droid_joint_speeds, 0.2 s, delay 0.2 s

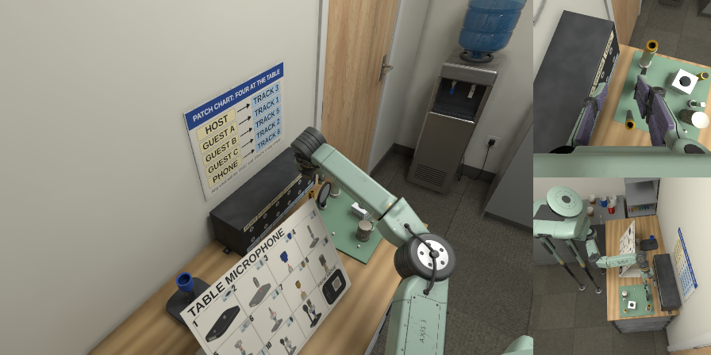R joints 69 110 -77 70 -103 89 62, 803 -407 186, 33 -43 -84, -86 -51 -7, 47. Torso joints 603. Base. Camera 266 166 828, 62 -45 -64, -62 -78 -6

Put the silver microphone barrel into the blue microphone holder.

[0.32, -0.26, -0.05, 0.04, -0.12, -0.53, -0.71, 0.61, 0.000, 0.000, 0.000, 0.00]
